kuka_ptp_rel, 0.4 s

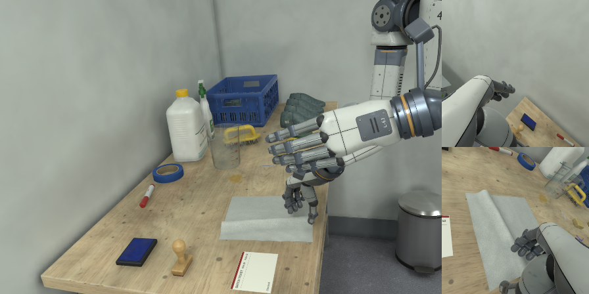R joints 6 -1 -25 97 -37 -110 98, 375 -166 69, 4 -1 -100, 10 -99 1, 49, tips 15 15 124, 21 78 126, 4 79 125, -12 79 122, -27 83 109. L joints 36 42 -35 112 -123 39 -104, 508 24 364, 11 -92 -37, -99 -11 -2, 96, tips 15 12 123, 21 -106 124, 4 -106 125, -13 -107 122, -28 -104 102. Torso joints 789. Camera 849 467 568, -38 -85 -36, -89 45 -12

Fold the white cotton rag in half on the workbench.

R: PTP_REL {A1 0.06, A2 0.00, A3 0.11, A4 -0.20, A5 0.04, A6 0.16, A7 0.00}
R: GRIP(34.8)
R: SET_thumb({thumb_x 0.0, thumb_y 2.8, thumb_z -0.4})
R: SET_index({index_x 0.0, index_y -2.5, index_z 0.1})
R: SET_middle({middle_x 0.0, middle_y -2.7, middle_z 0.0})
R: SET_ring({ring_x 0.0, ring_y -2.5, ring_z 0.1})
R: SET_little({little_x 0.2, little_y -4.1, little_z 0.1})
L: PTP_REL {A1 0.03, A2 -0.03, A3 -0.04, A4 -0.10, A5 0.05, A6 -0.03, A7 -0.06}
